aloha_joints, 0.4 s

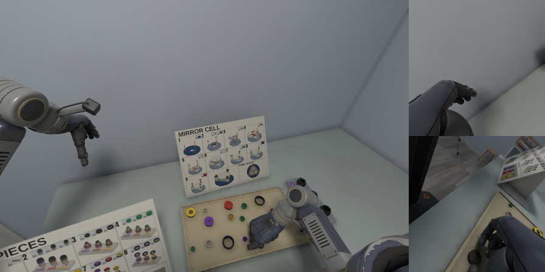R joints 97 30 -89 90 66 -99 -102, 314 -275 14, 0 0 -100, -13 99 0, 19, tips 17 23 106, 17 71 108, 6 43 74, -10 40 66, -21 39 60. L joints 39 77 -52 92 51 -98 34, 568 210 364, 0 0 -100, -100 0 0, 96, tips 15 12 123, 21 -106 124, 4 -106 125, -13 -107 122, -28 -104 102. Torso joints 683. Base. Camera 117 -21 716, 76 -19 -63, -24 -97 0
[0.674, 1.351, -0.907, 1.608, 0.883, -1.716, 0.595, 1.00, 0.015, 0.012, 0.123, 0.021, -0.106, 0.124, 0.004, -0.106, 0.125, -0.013, -0.107, 0.122, -0.028, -0.104, 0.102, 1.692, 0.525, -1.561, 1.570, 1.153, -1.726, -1.775, 0.20, 0.017, 0.023, 0.106, 0.017, 0.071, 0.108, 0.006, 0.043, 0.074, -0.010, 0.040, 0.066, -0.021, 0.039, 0.060, 0.683, 0.000, 0.000, 0.000]

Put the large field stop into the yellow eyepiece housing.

[0.674, 1.351, -0.907, 1.608, 0.883, -1.716, 0.595, 1.00, 0.015, 0.012, 0.123, 0.021, -0.106, 0.124, 0.004, -0.106, 0.125, -0.013, -0.107, 0.122, -0.028, -0.104, 0.102, 1.694, 0.519, -1.568, 1.556, 1.145, -1.714, -1.787, 0.19, 0.017, 0.025, 0.106, 0.017, 0.069, 0.108, 0.006, 0.044, 0.074, -0.010, 0.040, 0.066, -0.021, 0.039, 0.060, 0.683, 0.000, 0.000, 0.000]
